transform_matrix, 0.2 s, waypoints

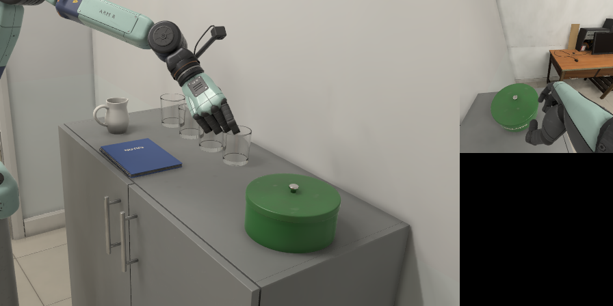R 603 428 204, 24 53 -82, 91 -41 0, 25, tips 16 19 106, 17 74 108, 6 44 74, -10 40 66, -22 39 60. Camera 1446 -218 590, -74 56 -38, 58 81 5
matrix: 0.332 0.913 0.239 0.603 0.746 -0.409 0.526 0.428 0.577 0.003 -0.816 0.204; gripper: 0.025; thumb: 0.016 0.019 0.106; index: 0.017 0.074 0.108; middle: 0.006 0.044 0.074; ring: -0.010 0.040 0.066; little: -0.022 0.039 0.060

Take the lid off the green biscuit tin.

matrix: 0.318 0.909 0.270 0.659 0.697 -0.417 0.584 0.441 0.643 0.002 -0.766 0.178; index: 0.017 0.075 0.108; little: -0.021 0.039 0.060
